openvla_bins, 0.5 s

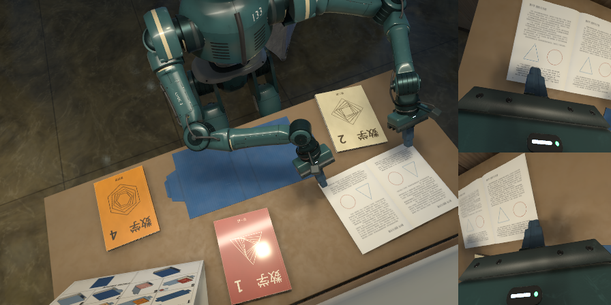R 295 95 1029, 45 73 52, -87 48 8, 0. L 581 -32 1061, 30 80 52, -90 41 -11, 0. Base. Camera 1878, -9 -45 -89

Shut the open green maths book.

128 128 128 128 128 128 0 128 128 128 128 128 128 1 137 180 128
